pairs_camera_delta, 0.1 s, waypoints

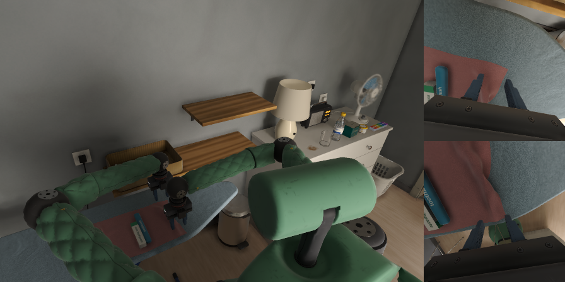R -145 360 1182, -4 85 53, 86 -24 44, 46. L -243 268 1321, -4 84 54, 86 -24 44, 47. Base. Camera 975, 4 -85 -53

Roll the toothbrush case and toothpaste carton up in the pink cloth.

R: position x=+0 y=+1 z=+0 | L: position x=+0 y=+1 z=+0 rotation rx=+0.6 ry=-0.3 rz=+0.4 | base forward=+0 left=+0 turn_left=+0.0
